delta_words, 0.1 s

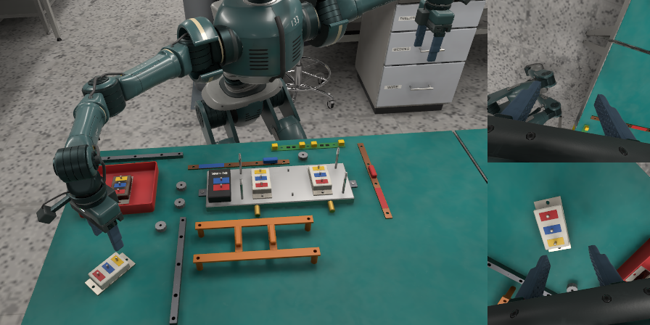R -319 701 559, 1 100 -1, -78 1 63, 58. L 483 573 1087, -3 100 -1, 9 -1 -100, 80. Base. Camera 780, -3 67 74, 100 4 0

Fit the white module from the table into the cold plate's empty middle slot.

R right 0 tipaway 0 L right 0 B501497515
